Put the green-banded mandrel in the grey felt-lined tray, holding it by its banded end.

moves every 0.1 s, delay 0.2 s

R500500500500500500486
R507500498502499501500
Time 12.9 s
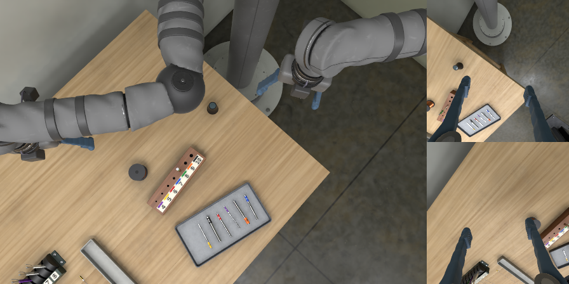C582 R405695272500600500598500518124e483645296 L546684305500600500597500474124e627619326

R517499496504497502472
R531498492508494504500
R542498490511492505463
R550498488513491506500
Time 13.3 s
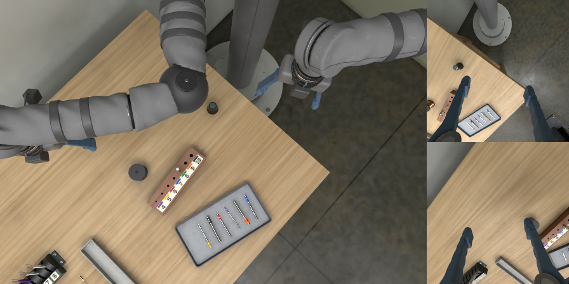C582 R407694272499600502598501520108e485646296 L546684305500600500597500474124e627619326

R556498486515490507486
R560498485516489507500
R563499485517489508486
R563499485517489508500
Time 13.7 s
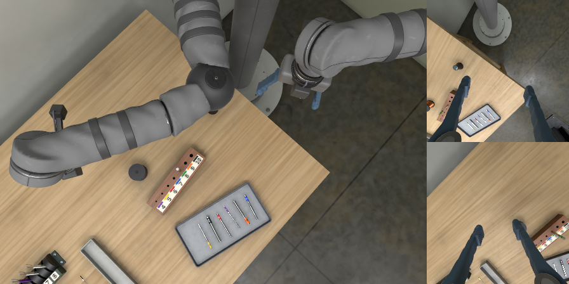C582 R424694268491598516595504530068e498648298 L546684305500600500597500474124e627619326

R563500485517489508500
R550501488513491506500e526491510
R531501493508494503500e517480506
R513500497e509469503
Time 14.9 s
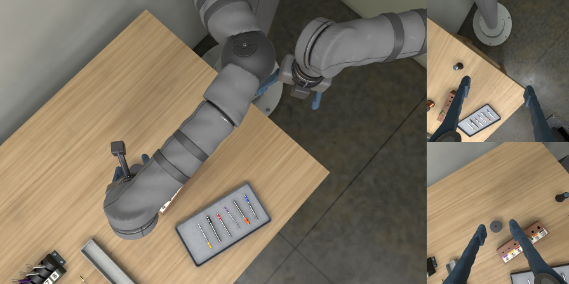C582 R449694262476590537589505546055e515629305 L546684305500600500597500474124e627619326

R541504491510493505500e508504502
R556507488514490507500e511519500
R560512488516489507500e507526498
R555518491515489507500e502531495
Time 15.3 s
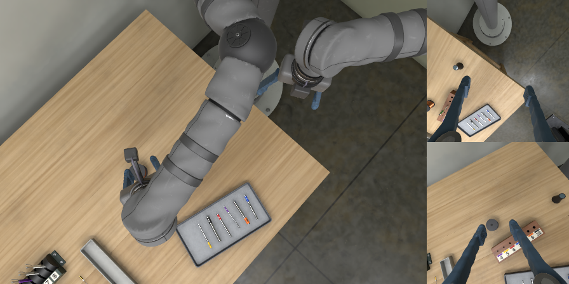C582 R457694260471587541586505551049e514622306 L546684305500600500597500474124e627619326

R547523494514491506500e497533493
R532527499512492505500e495533494
R518527503510494504500e494530495
R507520504
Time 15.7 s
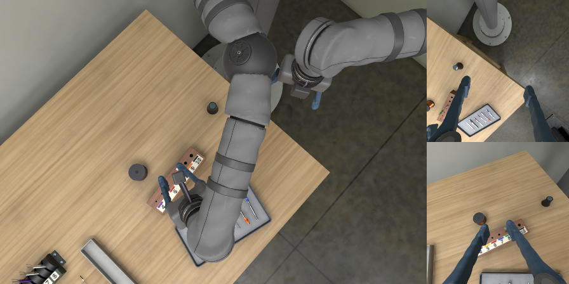C582 R475700257459576551579502561041e516632305 L546684305500600500597500474124e627619326

R502511502503498501500
hold
hold
hold
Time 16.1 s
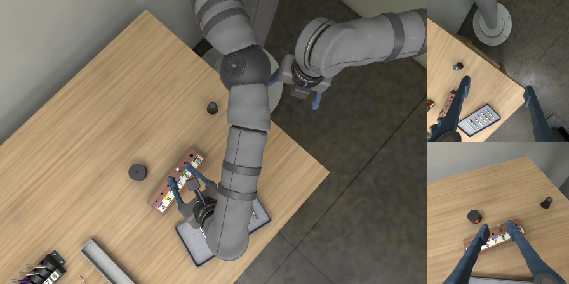C582 R477706258454571554576500565041e515639303 L546684305500600500597500474124e627619326

R499507503e500499500
R497514505500501500494e499498500
R496521507e498498499
R494523507500500500487e498499499
R495522507
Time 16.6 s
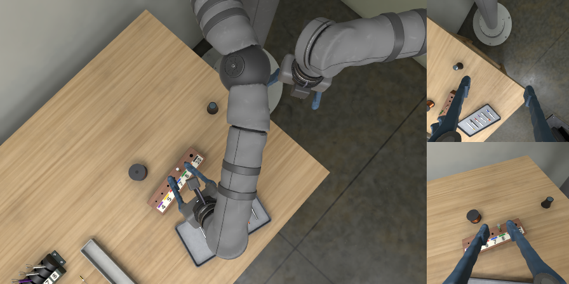C582 R477708258454571554576500565041e514639303 L546684305500600500597500474124e627619326

R496518506500500500495
R498513504
R499508502
hold
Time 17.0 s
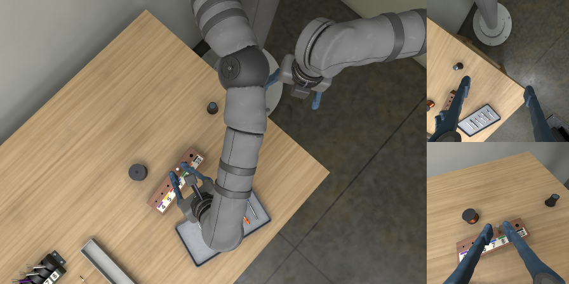C582 R475715261454570554576500565023e514640303 L546684305500600500597500474124e627619326

hold
hold
R500500500500500499478
hold
hold
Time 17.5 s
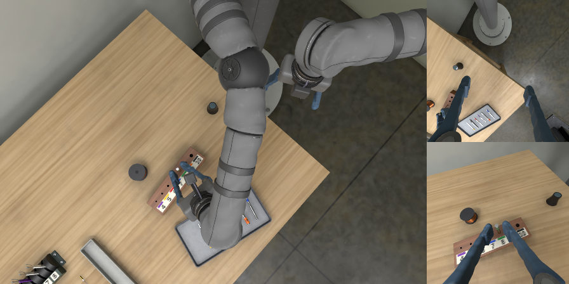C582 R475717261454571554577500564023e514641303 L546684305500600500597500474124e627619326

hold
hold
hold
hold
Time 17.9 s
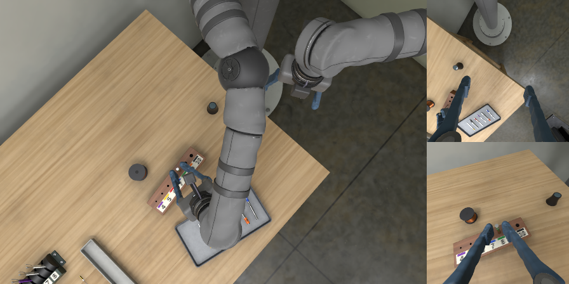C582 R475717261455571554576499564011e514641303 L546684305500600500597500474124e627619326

hold
R500494500e500492500
R500487500e501487501
R500479500e502483502
R500476500e503482503
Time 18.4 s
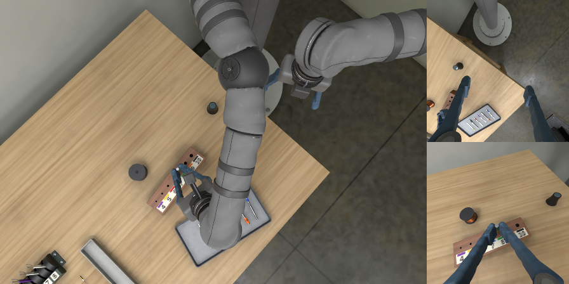C582 R475717261455571554577499564006e514640303 L546684305500600500597500474124e627619326

R501474498498500499500e504478504
R501475494495500496500
R503480486490500492500
R504488480487500489500
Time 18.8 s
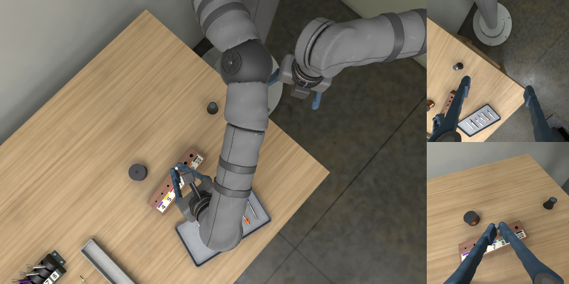C582 R475710261455571554576500564006e515634304 L546684305500600500597500474124e627619326

R505496474484500486500
R505501471482500485500
R505503470481500484500
R506504469480500484500
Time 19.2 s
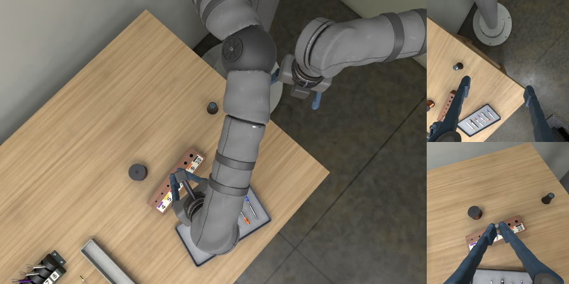C582 R476705256463582544576499565006e514626305 L546684305500600500597500474124e627619326

R506506470480500484500
R506507470481500485500e496484503
R506508470481500485500e497489502
R506510470481500485500e495490501
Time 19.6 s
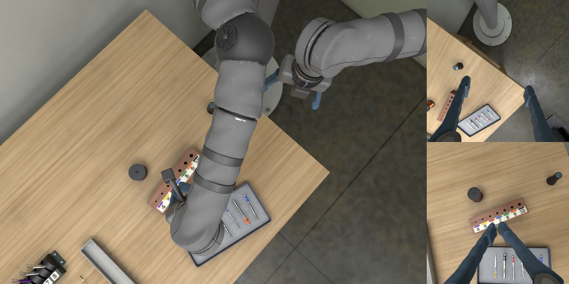C582 R478706246479594526576499565006e512619306 L546684305500600500597500474124e627619326

R505510470480500484500e492489501
R505511471480500484500e490490500
R505512472480500484500e490494498
R505514473481500485500e490499497
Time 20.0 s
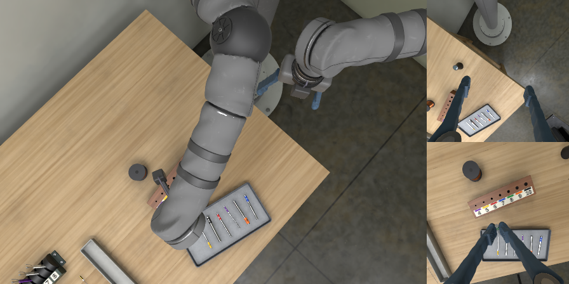C582 R480709236496600505576499565006e510615306 L546684305500600500597500474124e627619326

R505515474481500485500e490502496
R504516475481500485500e488506494
R504517476481500484500e487508493
R504518478481500484500e485512492
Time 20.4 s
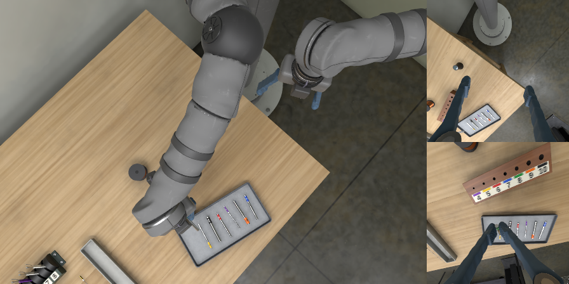C582 R482714227514598484576500565006e507614305 L546684305500600500597500474124e627619326

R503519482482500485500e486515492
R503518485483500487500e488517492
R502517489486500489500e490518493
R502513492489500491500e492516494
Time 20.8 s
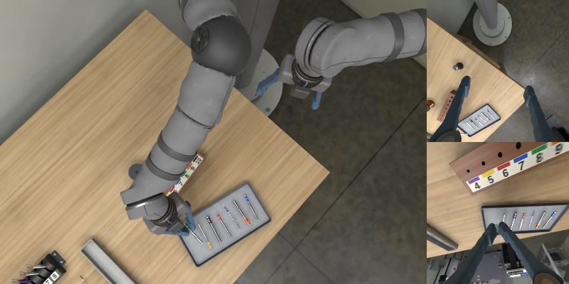C582 R483719220530589465576500565006e502618303 L546684305500600500597500474124e627619326

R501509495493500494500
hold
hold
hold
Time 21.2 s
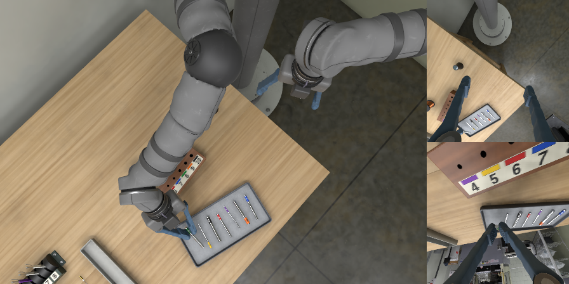C582 R484724217539580454576500565006e499623301 L546684305500600500597500474124e627619326

hold
R500500501497500498500e502503500
R499500501494500496500e503508499
R499505501493500495500e503513498
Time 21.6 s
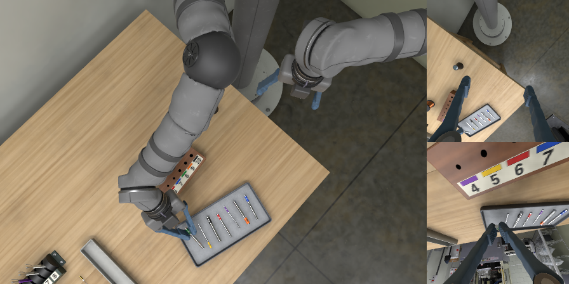C582 R484724217540578453576500565006e499623300 L546684305500600500597500474124e627619326

R499509500495500496500e502517497
R500513500497500497500e503518497
R500513500e504518498
R500511500e506516499
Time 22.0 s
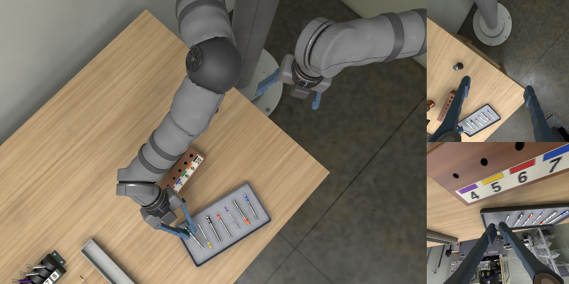C582 R484726217544573448576501565006e500627300 L546684305500600500597500474124e627619326

R501508500e506514500
R500505500e505510500
hold
hold
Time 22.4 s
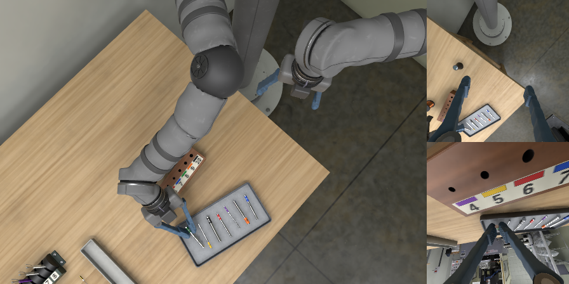C582 R484729217544573448576500565006e501632299 L546684305500600500597500474124e627619326

hold
R500501500500500500510
hold
hold
R500500500
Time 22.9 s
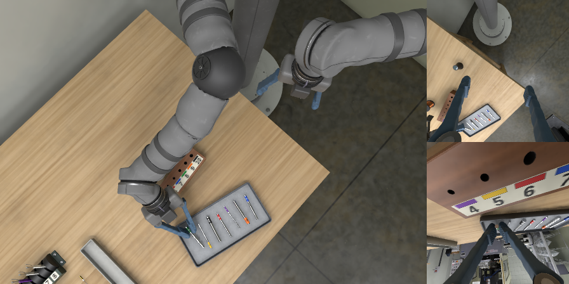C582 R484730217544572447576500565006e502634300 L546684305500600500597500474124e627619326

R500499500
R500494500
R500487500e508497503
R499474501e513492505
R498463503500500500540
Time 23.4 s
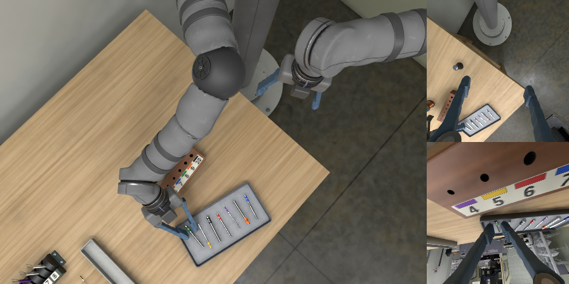C582 R484730217545572447576500565017e502633300 L546684305500600500597500474124e627619326

R495451506500500500540
R493446509500500500540
R492450511501500500540
R491459511501500500540
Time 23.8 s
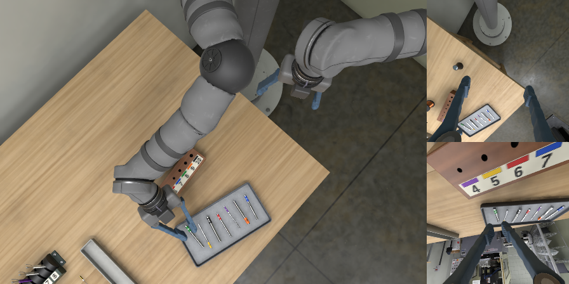C582 R483719218544572447576501565026e506629301 L546684305500600500597500474124e627619326

R493474508501499500540
R496486504500499500540
R499495501500499500540
R500499500500500500528
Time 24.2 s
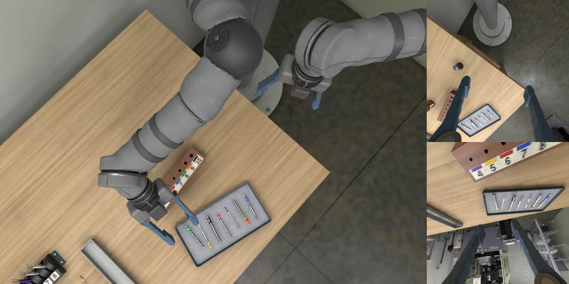C582 R480705221544573447576501565072e508619304 L546684305500600500597500474124e627619326

hold
hold
hold
hold
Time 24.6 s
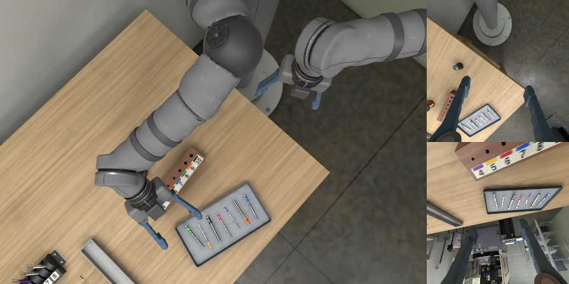C582 R480704221544573448576501565097e508618304 L546684305500600500597500474124e627619326

hold
hold
hold
hold
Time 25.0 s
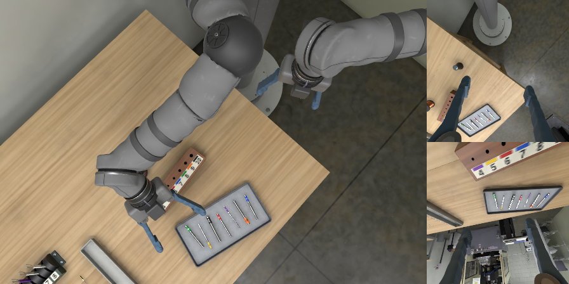C582 R480704221544573447576501565124e508618304 L546684305500600500597500474124e627619326

hold
hold
hold
hold
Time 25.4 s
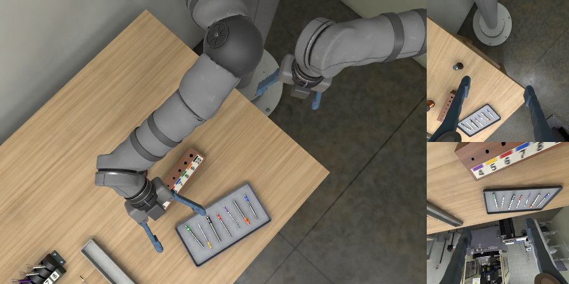C582 R480704221544573448576501565124e508618304 L546684305500600500597500474124e627619326

hold
hold
hold
hold
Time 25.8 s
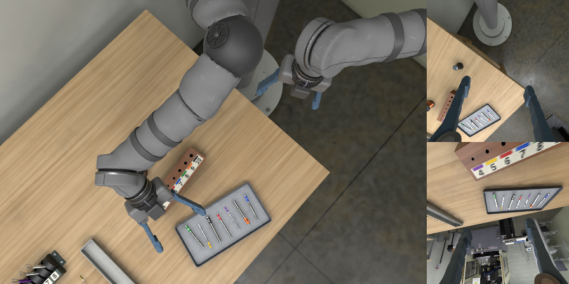C582 R480704221544573448576501565124e508618304 L546684305500600500597500474124e627619326

done
